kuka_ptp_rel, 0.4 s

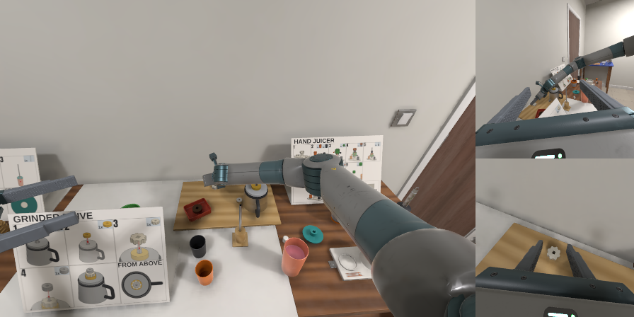R joints 70 25 -97 71 -148 48 75, 861 -181 54, 70 -1 -72, -2 -100 0, 62. L joints 26 23 17 118 -77 90 -29, 540 199 401, 24 -97 -9, -97 -25 7, 128. Torso joints 866. Base. Camera 139 -30 726, 75 -28 -59, -35 -94 0

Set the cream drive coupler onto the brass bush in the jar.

R: PTP_REL {A1 -0.04, A2 0.11, A3 0.03, A4 0.03, A5 -0.01, A6 -0.07, A7 -0.05}
